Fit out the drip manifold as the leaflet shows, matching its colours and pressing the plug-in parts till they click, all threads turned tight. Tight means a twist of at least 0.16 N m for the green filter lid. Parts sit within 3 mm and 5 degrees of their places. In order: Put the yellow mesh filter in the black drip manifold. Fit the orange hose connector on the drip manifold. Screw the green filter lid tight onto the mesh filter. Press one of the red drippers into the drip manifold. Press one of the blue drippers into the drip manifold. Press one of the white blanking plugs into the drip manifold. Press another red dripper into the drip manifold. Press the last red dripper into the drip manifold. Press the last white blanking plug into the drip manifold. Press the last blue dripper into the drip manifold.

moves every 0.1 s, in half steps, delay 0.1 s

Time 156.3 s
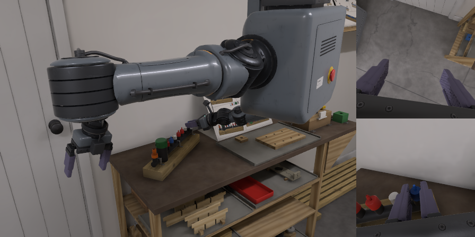C520 R505643615419535548551500586028e629601553 L425605441467594508574521564094e459525365

hold
hold
hold
R506490498
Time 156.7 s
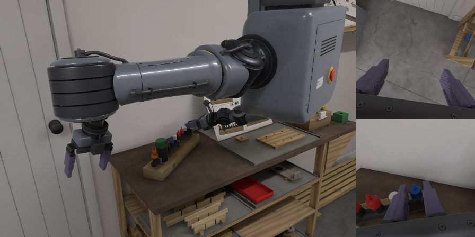C520 R505643615419535548551500586028e629600553 L425605441467594508574521564094e459525365

R511480494500500500540
R516474492500500500540e522494496
R517468489497500497540
R521464488491500486540
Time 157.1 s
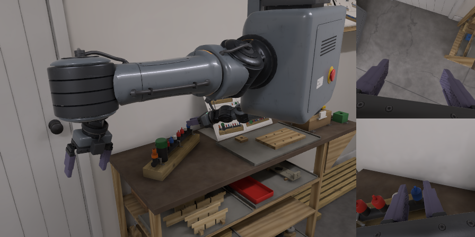C520 R508637612420538547551500586042e634599553 L425605441467594508574521564094e459524365

R523460487485500476540
R528452483478500465540
R532446477476498460530e502444568
R532446482478498459500e483440575
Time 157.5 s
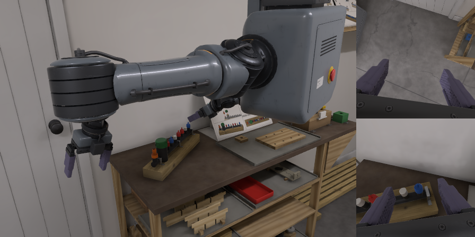C520 R514627608431560540551501586093e638589563 L425605441467594508574521564094e459525365

R531454486480500465500e461456562
R524466489485502476500
R516476492490500485500
R507488497495500491500
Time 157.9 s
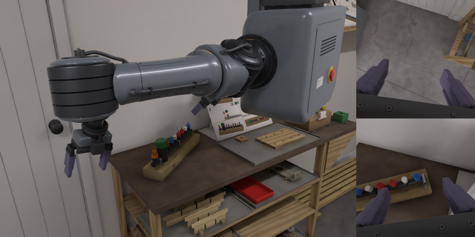C520 R519619606444576533551500586094e632582573 L425605441467594508574521564094e459524365

hold
R499502498
hold
hold
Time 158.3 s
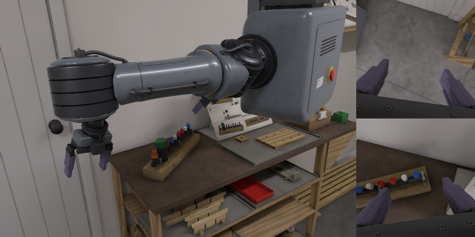C520 R519619606445577533552500586094e631582573 L425605441467594508574521564094e459524365

hold
hold
hold
hold
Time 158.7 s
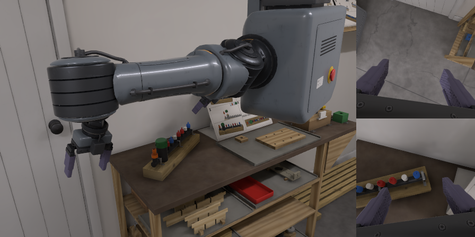C520 R519619606445577533551500586094e631582573 L425605441467594508574521564094e459524365

hold
hold
hold
hold
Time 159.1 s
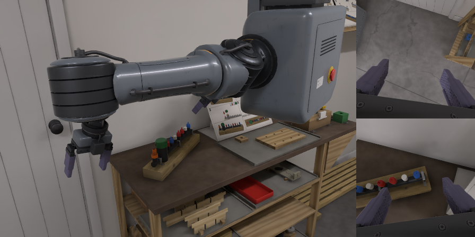C520 R519619606445577533551500586094e631582573 L425605441467594508574521564094e459524365

done
